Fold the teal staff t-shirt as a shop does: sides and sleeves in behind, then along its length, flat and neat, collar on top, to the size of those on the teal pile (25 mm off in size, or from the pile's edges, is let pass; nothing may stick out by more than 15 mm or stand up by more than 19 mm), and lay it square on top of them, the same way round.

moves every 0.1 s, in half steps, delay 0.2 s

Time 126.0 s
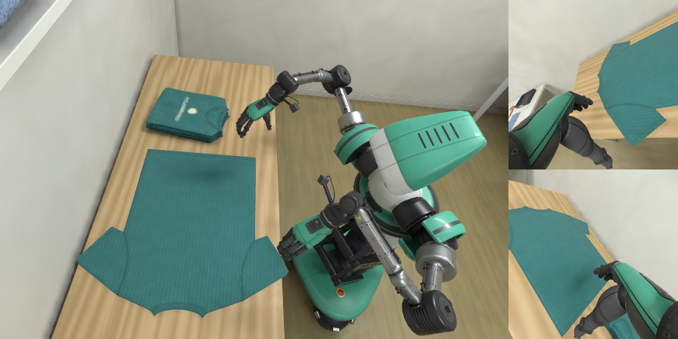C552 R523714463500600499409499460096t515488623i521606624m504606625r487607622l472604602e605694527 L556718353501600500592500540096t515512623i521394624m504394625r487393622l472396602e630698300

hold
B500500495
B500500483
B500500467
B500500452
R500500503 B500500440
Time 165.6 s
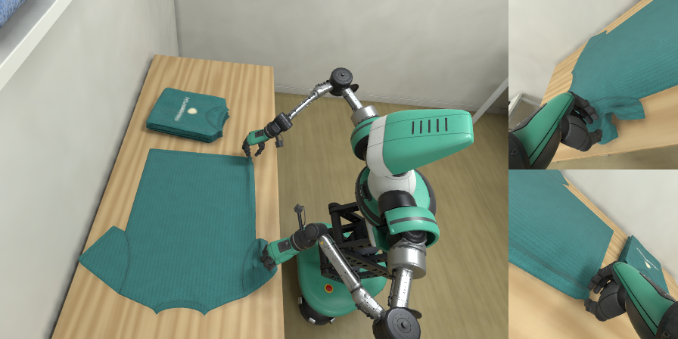C552 R525770483499600500400499499018t515531624i521564625m504564625r488565621l473567609e614705538 L545768360499600500596501528019t515470624i521436626m504436626r487435622l473433610e617719295

R500504500500496500500 L504508504499474501500
R499504501 L504508504500474500500
R499504501500498500500 L502508504500476500500
R499504501500496500500 L502510504500476500500
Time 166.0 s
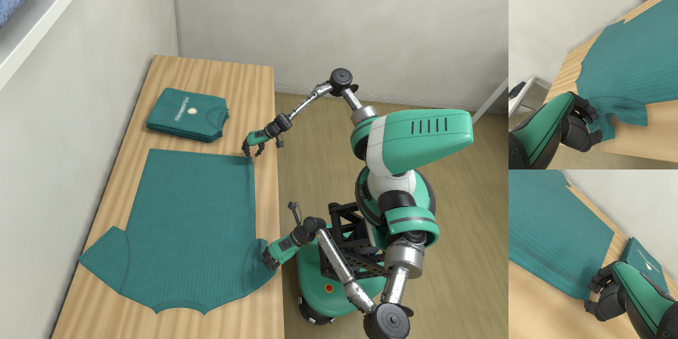C552 R525770483498600500400498496020t515530624i521564625m504564625r488565621l473567609e614705539 L545769361497600499589503546020t515470624i521436625m504436626r487435622l473433610e611719298

R500506500 L504514504500476500500
R500510500499496501500 L504518504500476500500
R500512503499494501500 L503520506499478499500
R500514503 L502522504499484499500
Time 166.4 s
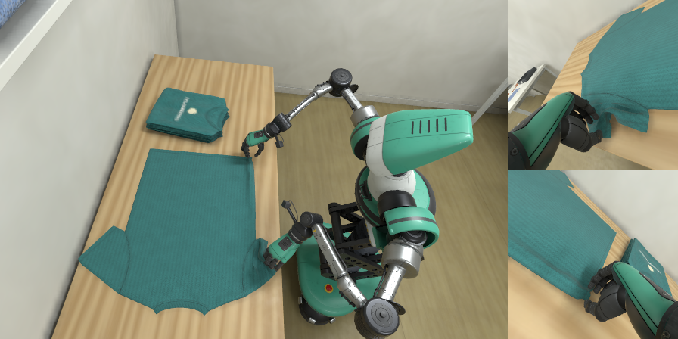C552 R525771484499600500400499494020t515529624i521564625m504564625r488565621l473567609e614705539 L546771362498600499579503561020t515470624i521436625m504436626r487435622l473433610e605720301

R500516500 L502522504500490500500
R501516499 L501520501
R500514500 L501520499e499500501
R500514500 L501518499
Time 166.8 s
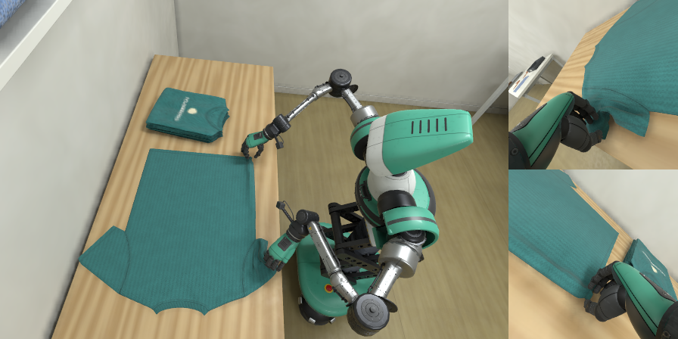C552 R524774484498600500400498492020t515529624i521564625m504564625r488565621l473567609e614706539 L546776363498600498571503570020t515470624i521436625m504436626r487435622l473433610e601722304

R500514500 L500516500
R503512500 L500514500
R501510501 L500512500
R500506500 L500508500
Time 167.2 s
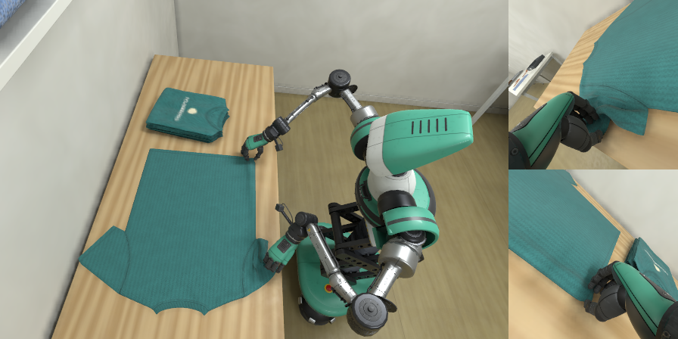C552 R524777484498600500400498492020t515529624i521564625m504564625r488565621l473567609e613707538 L546780363498600498571503571020t515470624i521436625m504436626r487435622l473433610e601723304

R500504500 L500508500
Lt501501501
R500504500 Lm500499500
Ri500500501
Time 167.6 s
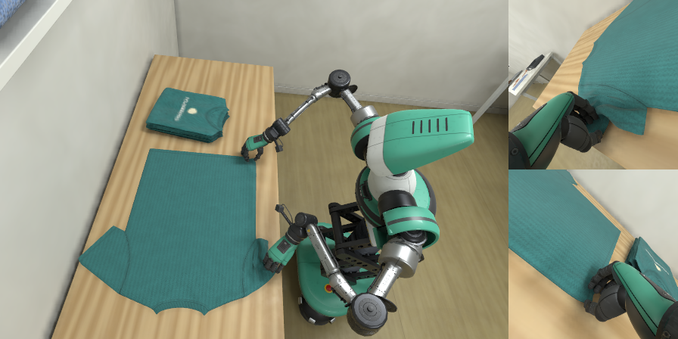C552 R525778484498600500400497492020t515529624i521564625m504564625r488565621l473567609e613707538 L546780363498600498571503571019t514470624i521436625m504436625r487435622l473433610e601723304

Rm500501501
Rt500502500i500499500m500499500r500498500l500498500 Lt501499500i500502500m500502500r500502500l500502500
R499504499t501507499i500496499r500494500l500494500 Lt502490498i500505499m500503499r500506500l500506500
R496506499t503522493i499488496m500494498 Lt503479493i500511497m500506498l500506500
R494504500t505535484i499481493m500490497r500496500 L500508497t505466484i499518493m500509496r500504500l500505500
R496504499t505536479i499480491m501489496r500497500l500498500 L500506497t505466481i499519492m501511496r500503500
R496502499t504530482i499481492l500498500 Li499518492l500502500
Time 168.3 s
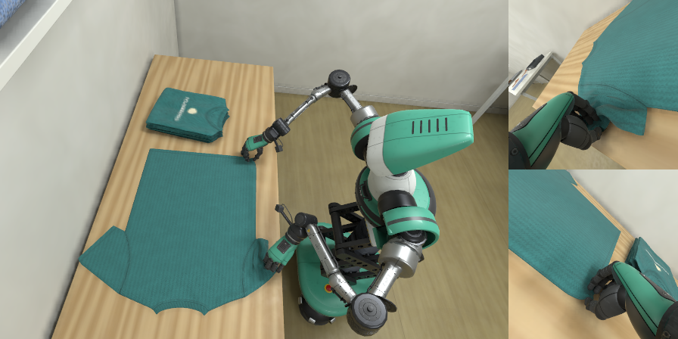C552 R524778484497600500400497492008t516538623i521560624m504561624r488560622l473562610e613707538 L546781363498600498571503571006t516461622i521441624m504439624r487440622l473438610e601723304

R494502500t504530481m500493497r500497500l500497500 L499504499t504479487i499516492m501508497r500502500l500502500
R494502500t505530481i500479491l500497500 Lt504480487i498518492m500509496r500503500l500503500
R494502500t506531481i502478491m500492497r500497500l500497500 L499504499
Ri500477490 L499504499t504479487i497519492m500509497l500503500
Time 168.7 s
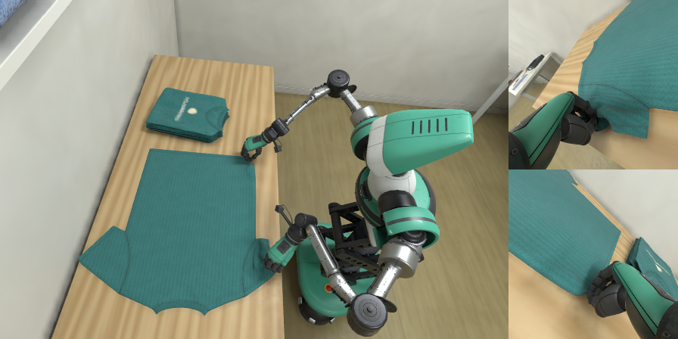C552 R523779484498600500400498492000t515544621i518559624m505556623r488557622l473560610e612707538 L546781362498600498571503571000t516447617i522445623m505443623r487443622l472440610e601724304

Ri494481492m501491497r500498500l500498500 Li495511495m501509497r500502500l500503500
R500502500t505528483m501490496r500498500l500498500 Li496507497r500502500
Ri496480491m501489496 Lt505483489i497509496m501510497r500502500
Ri499478489r500498500l500498500 Li497510495r500502500l500501500
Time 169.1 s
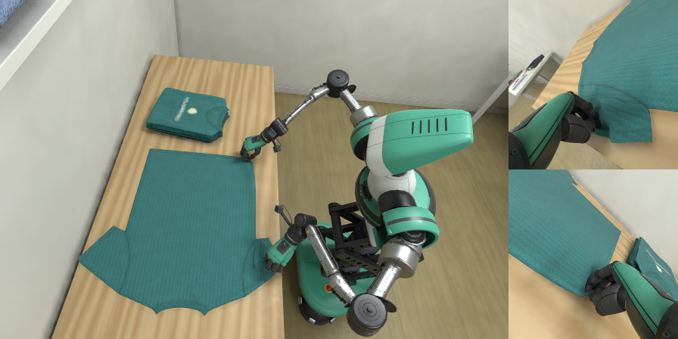C552 R523779484498600499400498492000t514549619i524555624m503556624r488554622l472556610e611706537 L546781362498600498571503571000t515442615i523454620m504445623r487446622l472444610e601724304

Rt508527483i500477489m502487495r500498500 Li499511494
Rl500498500 Lt507482488i500510495
Rt507527482i497477489m501486494 Lr500501500l500501500
Rr500499500 Lm501511495
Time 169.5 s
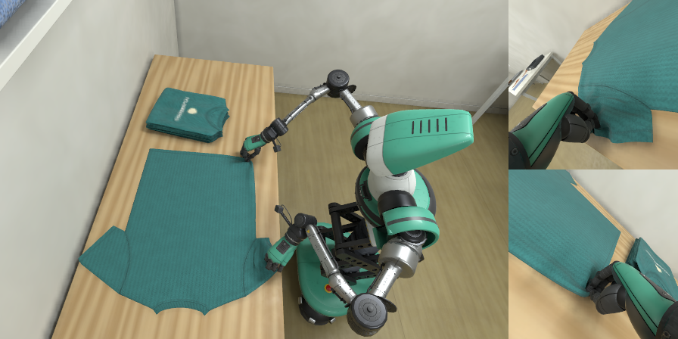C552 R522778484498600500400498492000t513551619i522556625m503558625r487552622l472554610e611706537 L546781362498600498571503571000t513442615i520455620m503445623r487448622l472446610e601723304

Rt508528482
R501502501r500499500l500499500 L500500500500502500500
R501500501i498477488m502486493 L501494499500504500500i499511495m502511496
R500496500500500497500 L503484497501508499500
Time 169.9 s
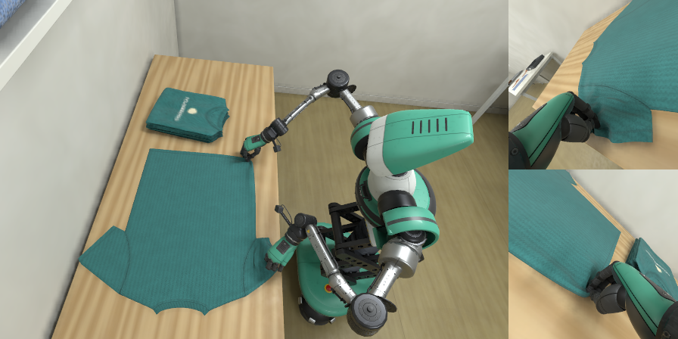C552 R522778484497600500400497492000t513551619i522555625m502557625r487551622l472553610e611706537 L546781362498600498571503571000t513442616i520455620m503445623r487449622l472447610e601723304

R500490500t508528481i498476488 L504472498501514499500t507481487
R500482500500500497500 L504462498500518500500m502511495r500501500l500501500
R500478500 L506454497500522500500i499511494
R500478500 L503448497500524500500i498513493m501508496r500501500
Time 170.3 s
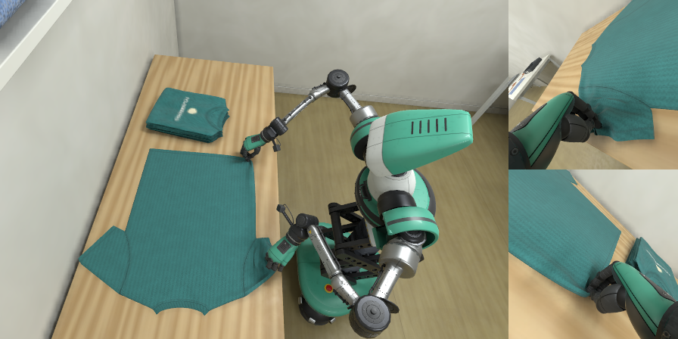C552 R522778484499600499400499492000t512551619i521555625m501557625r487550622l472552610e611706537 L546778362498600499575502566000t514442616i521455621m503445624r487449622l472447610e603722302

R499478501501500499500 L501448496501526499500
R497478500 L498448496501526499500l500501500
R496480502 L494448494501528499500i498513493
R493482502500502500500 L491446495501528499500
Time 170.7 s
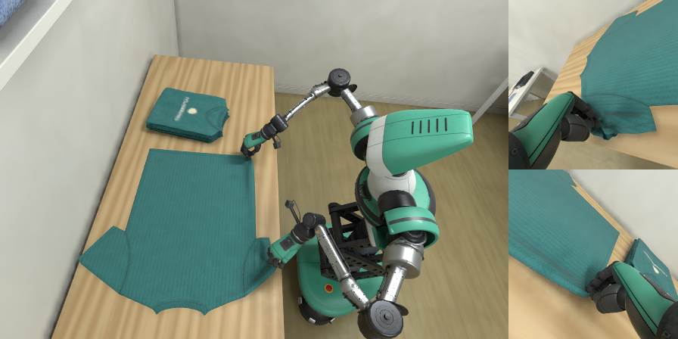C552 R522773484500600500400500491000t512551619i521555625m501557625r487550622l472552610e612704537 L547768361498600499585502553000t514439615i521454621m504449623r487450622l472448610e609719299

R490482502 L489446495501528499500e525480488
R489482500500504500500 L484446493500528500500r500499500l501498500
R489482500 L481448493500528500500
R489482500500504500500 L483452495500524497500t506486491i498512494
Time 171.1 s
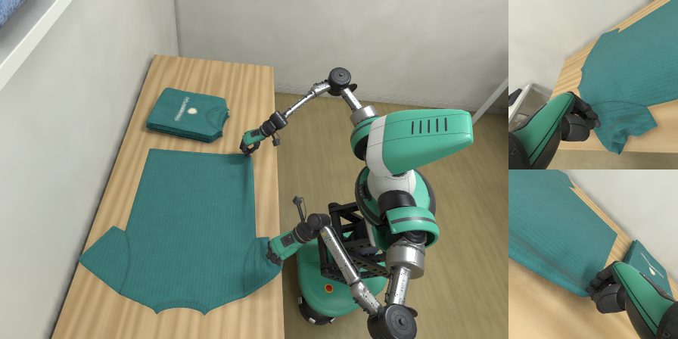C552 R521769484500600500400500492000t512551619i521555625m501557625r487550622l472552610e611703537 L545757360499600500594501535000t514439614i521454621m504449624r487450622l472449610e614716296

R487484502 L480456495501520499500t504493496i500507495m500506497
R486486500500504500500e493498496 L476458496500518500500t502500501i500503497m500503498
R486486500e491498495 L473462496500516500500t500507505i499497500m500501500
R486486500501504499500e489494492 L467462499500516500500t499515509i499492503m501498502
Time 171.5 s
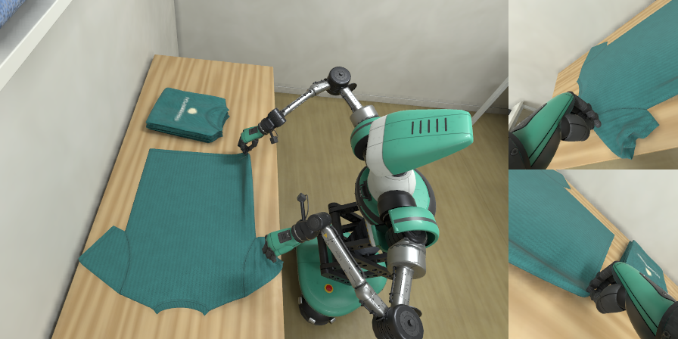C552 R519766484500600500400500494000t512551619i521555625m501557625r487550622l472552610e610701536 L541747359500600500598500518000t515439615i523455621m504449623r487449622l473447610e616713295

R483486500501504499500e487492490 L463464498500514500500t499519509i500492503m500497502
R483488500500504497500 L460466498500512500500t499518508i501494502
R483490500500504497500 L460470498501510501500t498518507
R486490500 L462476499501508501500i501496502
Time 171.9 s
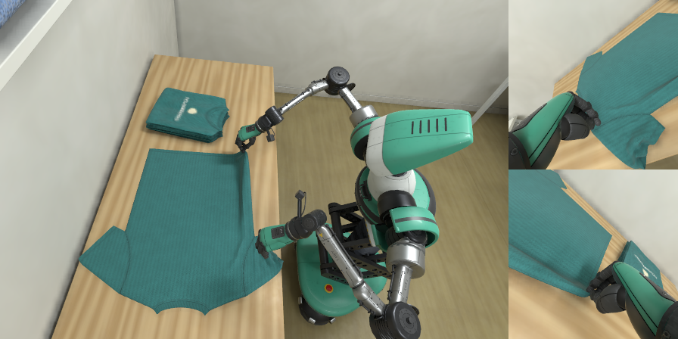C552 R516763484501600500400501497000t512551619i521555625m501557625r487550622l472552610e608700534 L535739359500600500600500507000t514440617i523450622m504448625r487449622l473447610e613711297

R489492500501502499500 L469482498t498518506i502496502
R493494502 L479486499499502501500t497518506i502496503
R496496502500502500500 L487490499499502501500
L494496500
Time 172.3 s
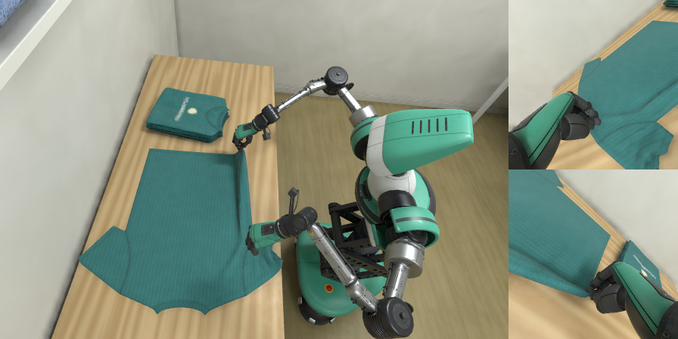C552 R513761484503600500400503499000t512551619i521555625m501557625r487550622l472552610e605699532 L527734358501600500600499501000t514441617i523450622m503449624r487449622l473447610e609710299

Lt496516506
R500500500 Lt496516505i502495502
hold
hold
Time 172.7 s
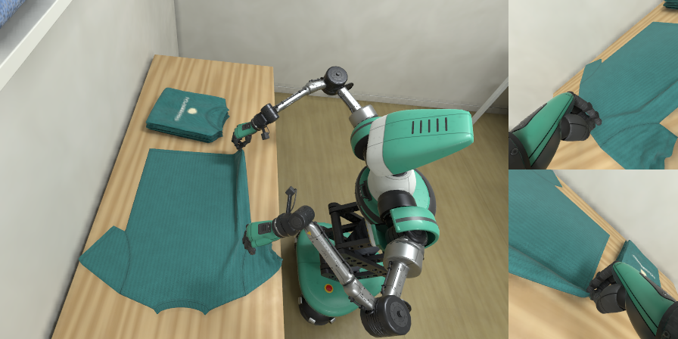C552 R512761484503600500400503500000t512551619i521555625m501557625r487550622l472552610e605699532 L525733358500600500600500500000t514442617i524450623m503449624r487449622l473447610e608710300

Lt495515505i502496502
Lt495515505
Lt495515505i503496502m499496502
L506504500t495518505i501495501m499492502r500495500l499496500
L510510501t494523505i501491501m499489502r500489500l499492500
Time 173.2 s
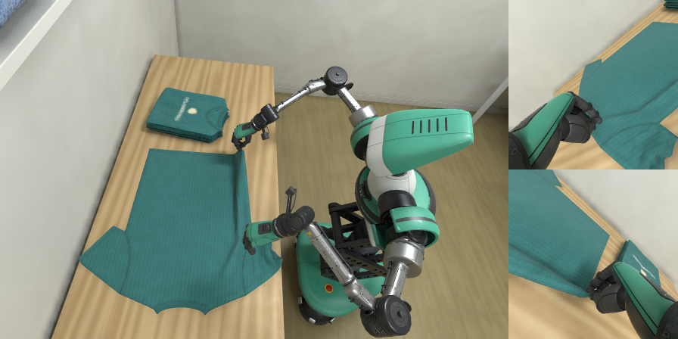C552 R512761484503600500400503500000t512551619i521555625m501557625r487550622l472552610e605699532 L525733358500600500600500500000t515446617i526447625m504451623r487449622l473447610e608710300

L518518501t496520503i499488500m499488501l500490500
L527528501t500513501m501491500r500491500l499489500
L535538501t502506501i498495500r500493500l500493500
L541546503501500501500t503501501i498499500l500495500
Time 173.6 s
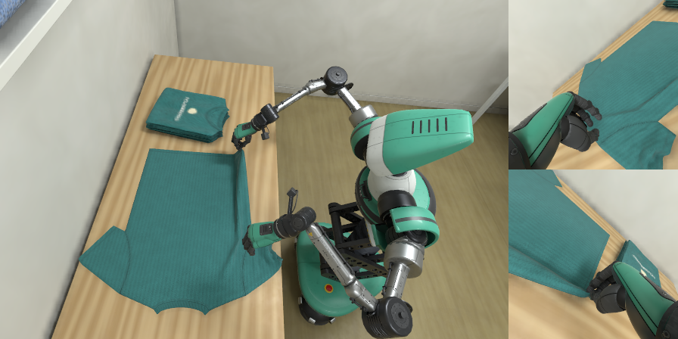C552 R512761484503600500400503500000t512551619i521555625m501557625r487550622l472552610e605699532 L527735358500600500600500500015t509468623i527438627m502440626r487440622l472440610e609711299

L541550503
L541554503499500501500t502499500i498501499
L537554502i498501499
L534552502i498500499
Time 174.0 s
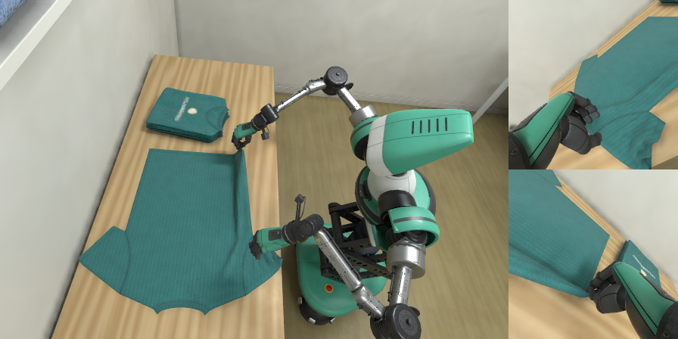C552 R512761484503600500400503500000t512551619i521555625m501557625r487550622l472552610e605699532 L535744359499600500600501500025t512474624i525433626m504434625r487433622l472432610e616714296

L530552504t501499500i498500500
L530554504
L527554504501500501500
L526556505t501500501
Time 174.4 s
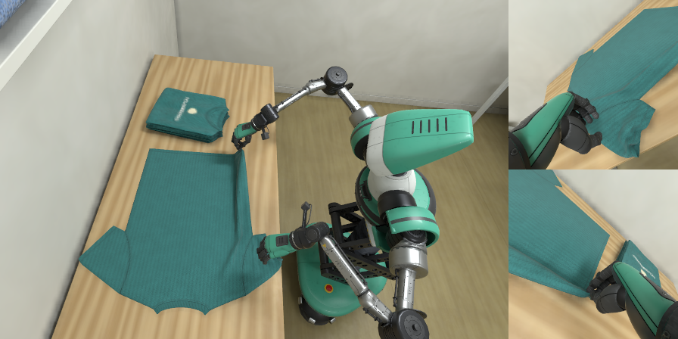C552 R512761484503600500400503500000t512551619i521555625m501557625r487550622l472552610e605699532 L542755359498600499600502500024t513473624i522434625m504434625r487433622l472431610e622717293

L523556505
L518552504t501500500
L513546501
L507540501499500501500
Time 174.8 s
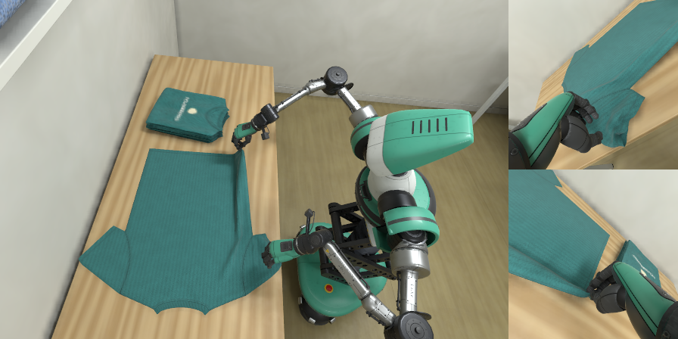C552 R512761484503600500400503500000t512551619i521555625m501557625r487550622l472552610e605699532 L547767360498600500600502500024t514473625i522434626m504434625r487433622l472431610e626719292

L503536500
L501532501
L500526500
L501522499
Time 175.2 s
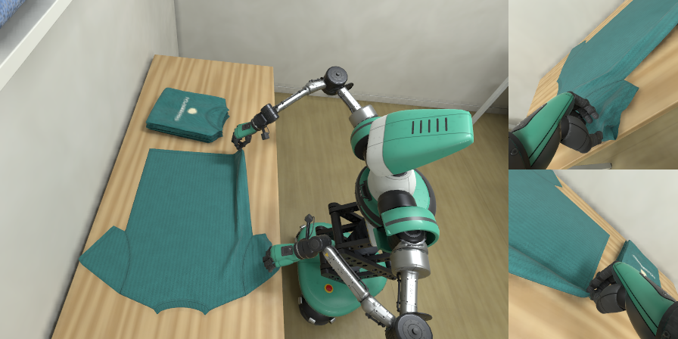C552 R512761484503600500400503500000t512551619i521555625m501557625r487550622l472552610e605699532 L549776361497600500600503500023t515472624i522434626m504434625r487433622l472431610e626721292

L501516499
L500510500
L500508500
Lt501500501i499500500
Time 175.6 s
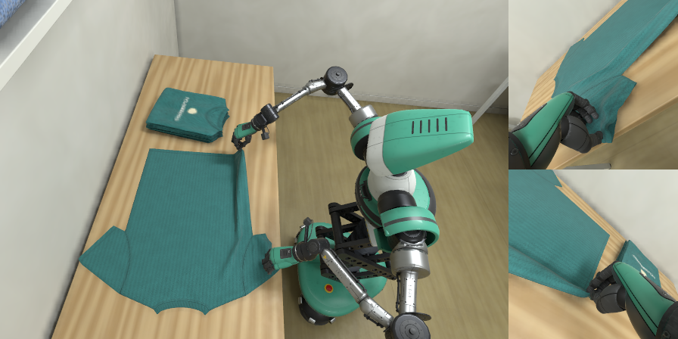C552 R512761484503600500400503500000t512551619i521555625m501557625r487550622l472552610e605699532 L549780361497600500600503500023t515472624i522434626m504434625r487433622l472431610e626722292

hold
Li499501500m501500500
L501510499
hold
Lt501499500i501501500r500503500l500503500
L499510499t501493498i501504499m500502499r500507500l500507500
L496508499t502488497i500506498m500503499
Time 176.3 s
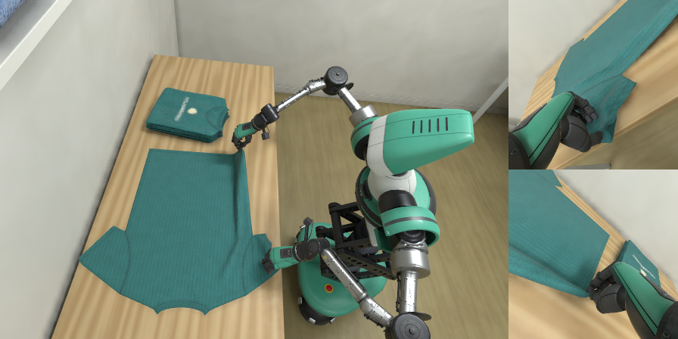C552 R512761484503600500400503500000t512551619i521555625m501557625r487550622l472552610e605699532 L549780361497600500600503500022t514472624i520435626m505434625r487433622l472431610e626722292

L493508499t502486496i500507498m500504499
hold
L497504500r500501500
L497504500i500502500m500501501r500501500l500501500
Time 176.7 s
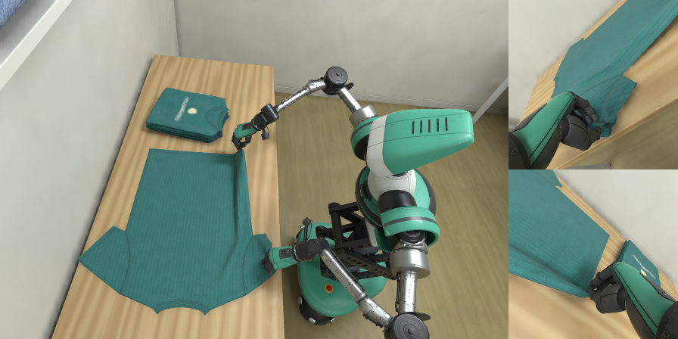C552 R512761484503600500400503500000t512551619i521555625m501557625r487550622l472552610e605699532 L548781361497600500600503500008t516461622i521440624m505438624r487440622l472438610e625722292

L496504499t500498500m500501500r500502500l500502500
Li500502500
L497504500t500497500m500500501r500502500l500502500
L496504499i500502500m500501501
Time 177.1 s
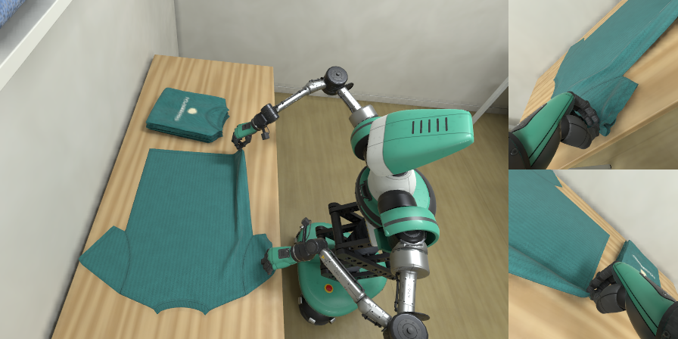C552 R512761484503600500400503500000t512551619i521555625m501557625r487550622l472552610e605699532 L547781361497600500600503500000t516457620i521444623m505441624r487441622l472439610e625723292

Lt500496499r500502500l500502500
Li499503500
L500504500t500495498m500501500r500502500l501502500
hold
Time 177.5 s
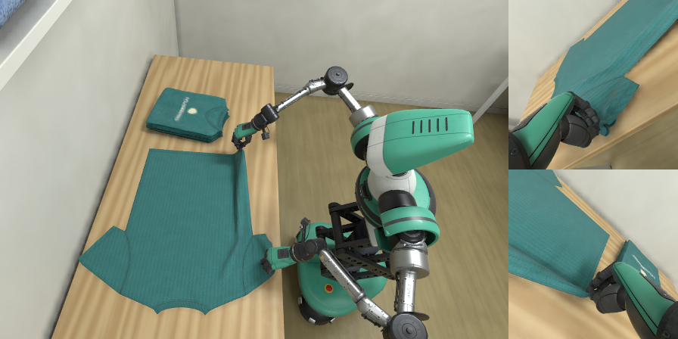C552 R512761484503600500400503500000t512551619i521555625m501557625r487550622l472552610e605699532 L547781361497600500600503500000t516457621i521445624m505443624r487444622l472442610e625723292

Li500503499
Lt501495499r500501500l500501500
Li500503499
hold
Lt501496499i500503499m500501500r500501500l500501500
hold
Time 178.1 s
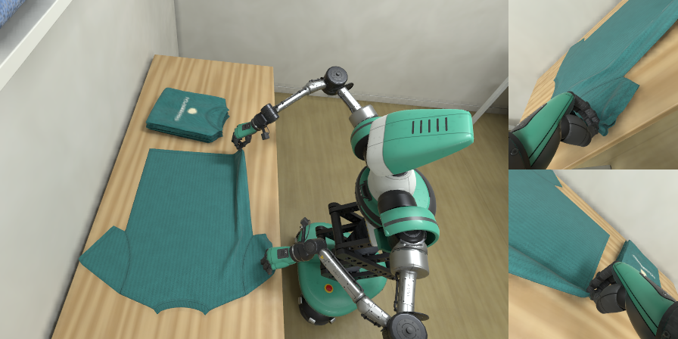C552 R512761484503600500400503500000t512551619i521555625m501557625r487550622l472552610e605699532 L547781361497600500600503500000t515455621i521446624m505444623r487446622l473444610e624723292

L501498499
L500492500t501495498i500504499r500501500e499488499
L499480499l500501500e500490500
L496466499501500499500m500502500e501490499
L497464497
L494462497
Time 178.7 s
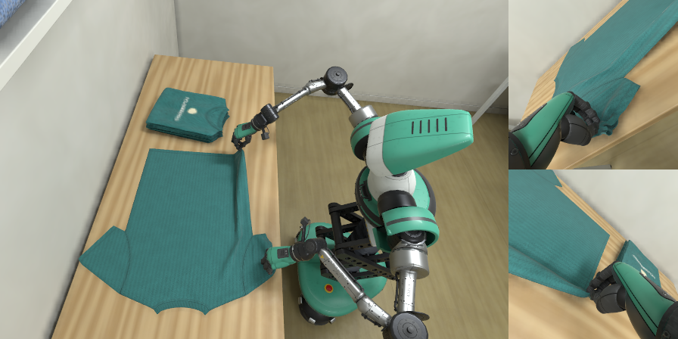C552 R512761484503600500400503500000t512551619i521555625m501557625r487550622l472552610e605699532 L546779360497600500600503500000t515454621i521445624m505444624r487447622l473445610e624721292

L493462499499500499500r500501500
L491462497i499505499
L491464497t500505503i500502501m499502501r500505500l500505500
L490464496501500499500r500501500l500501500
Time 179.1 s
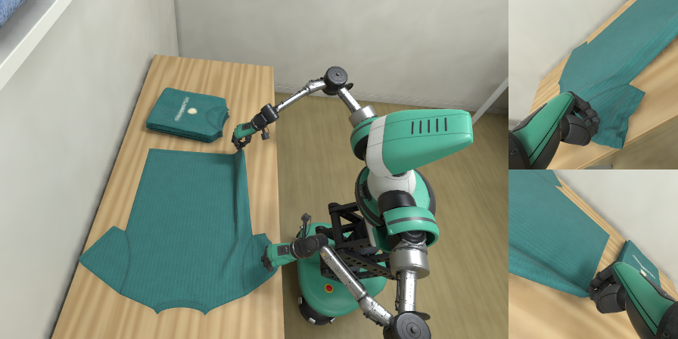C552 R512761484503600500400503500000t512551619i521555625m501557625r487550622l472552610e605699532 L545771360498600500600502500000t515454621i521445624m505445624r487448622l472446610e624720292

L489466497t501503503i500504500m500503501
L489468497500500497500t501501501i500502500m500499500
L491478497t501495498i499505498m500502499
Lt502489496i499508498m500504499
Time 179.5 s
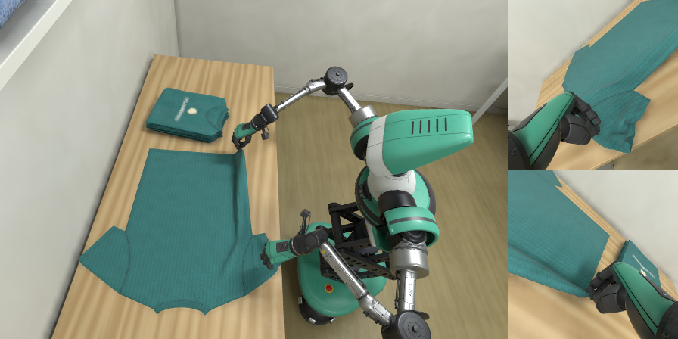C552 R512761484503600500400503500000t512551619i521555625m501557625r487550622l472552610e605699532 L543764359499600500600501500000t514459624i521447626m504447625r487450622l472448610e623718293

L500496500t502488496i499508497m500504499
Lt501497500i500503499m500501500
hold
L500502500500498500500t502501500i500497501m500496501r500496500l499496500
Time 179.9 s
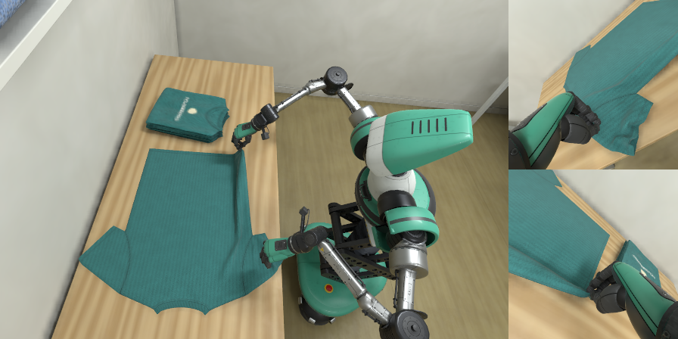C552 R512761484503600500400503500000t512551619i521555625m501557625r487550622l472552610e605699532 L542761359500600500600500500000t514457623i521449626m504449625r487449622l472447610e622718293

L501502499500494500500t501512500i501486502m500490500r500488501l499490501
L503504500500490500500t501520500i501478501m500480500r500483500l500481500
L506504500501486501500t501520500i500479500m500485500r500482500l501482499
L508506500500478503500i499485498m500487500r500488499l501488499
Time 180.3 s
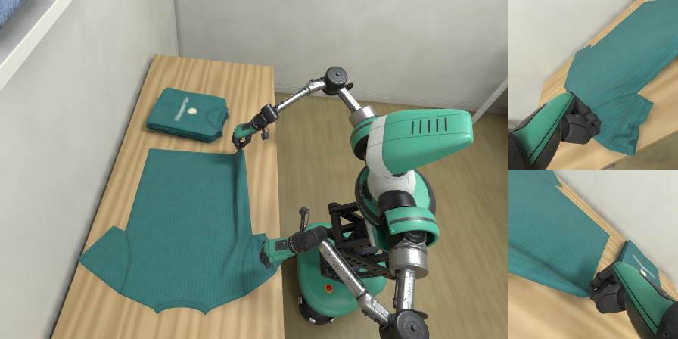C552 R512761484503600500400503500000t512551619i521555625m501557625r487550622l472552610e605699532 L542761359500600500600500502000t514461624i521447626m504445625r487445622l472443610e622718293

L510508498499472501500i499493498r500493500l500494499
L510512501499470501500i500498499m500496500r500497500l500497500
L510514501500470500500
L508514500500472500500
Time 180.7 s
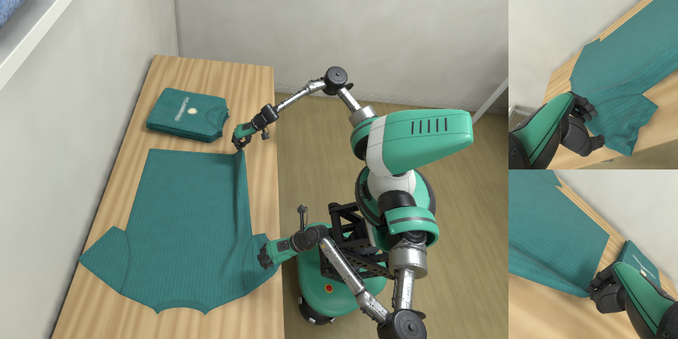C552 R512761484503600500400503500000t512551619i521555625m501557625r487550622l472552610e605699532 L544763359499600500599501516039t515480624i521426626m504427625r487427622l472425609e620718294

L508514500499472501500
L508516500499474501500
L508518500500474500500
L508518500500476500500
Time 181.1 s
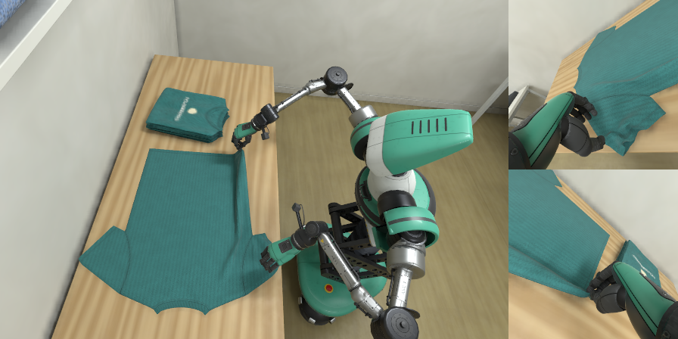C552 R512761484503600500400503500000t512551619i521555625m501557625r487550622l472552610e605699532 L545766359498600499593502537040t515481624i521426625m504426625r487425622l472423609e616719295

L508518500500478500500
L508518500500478500500
L506520500500478500500
L506520500500480500500
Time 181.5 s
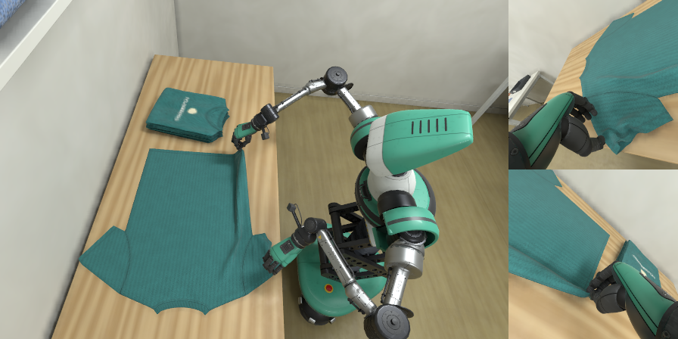C552 R512761484503600500400503500000t512551619i521555625m501557625r487550622l472552610e605699532 L547769359498600499585502552040t515481624i521426625m504426625r487425622l472423609e612721297

L506522500499482501500e482502510
L504522501499486499500
L503520500499492499500
L500520500
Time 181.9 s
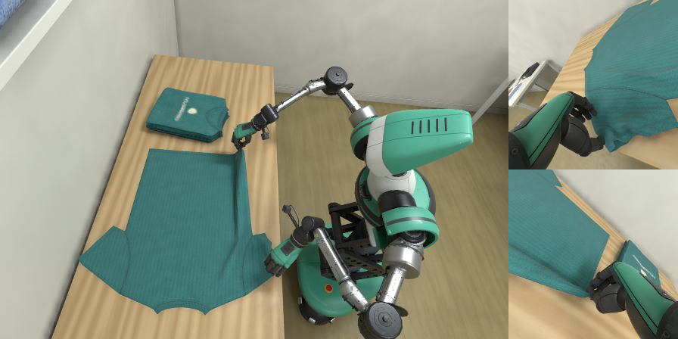C552 R512761484503600500400503500000t512551619i521555625m501557625r487550622l472552610e605699532 L548774359498600499577503564040t515481624i521426625m504426625r487425622l472423609e608722299

L500518500
L500516500
L500516500
L500514500
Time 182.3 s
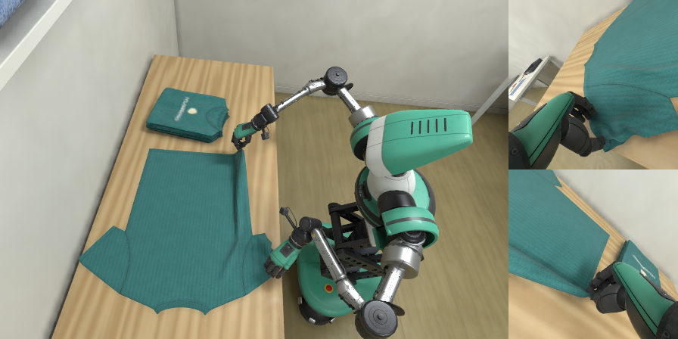C552 R512761484503600500400503500000t512551619i521555625m501557625r487550622l472552610e605699532 L548778359498600498574503567040t515481624i521426625m504426625r487425622l472423609e607723300

L500510500
L501508499
L501508499
hold
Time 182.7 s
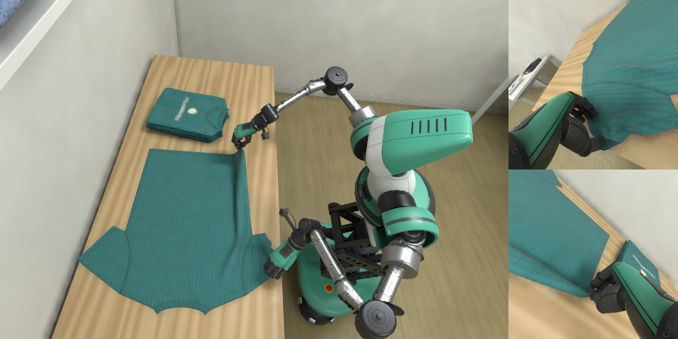C552 R512761484503600500400503500000t512551619i521555625m501557625r487550622l472552610e605699532 L548780359498600498574503567040t515481624i521426625m504426625r487425622l472423609e607724300

hold
L500508497t500498500i500501500r500503500l500504500
L498508496t501488498i500506499m500503499r500506500l500506500
L497508494t502477495i500512498m500506499
L496508496t503472492i499514497m500508498l500503500
L496506496t502479493i499512497m500507499r500503500l500504500
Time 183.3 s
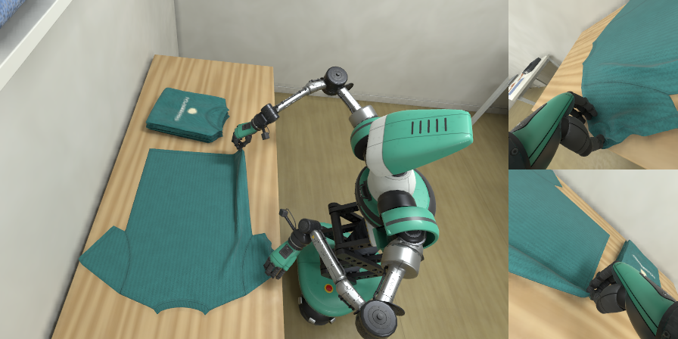C552 R512761484503600500400503500000t512551619i521555625m501557625r487550622l472552610e605699532 L548780358498600499574502567032t515475623i521429625m504428625r487430622l472427609e607724300

L497504497t501487496i500510498m500507499r500505500l500506500
L498504496i500508498r500506500l500506500
L498504496t500492498i500509498m500505500r500505500l500505500
L497504494t500491497i500510498m500504500r500504500l500504500
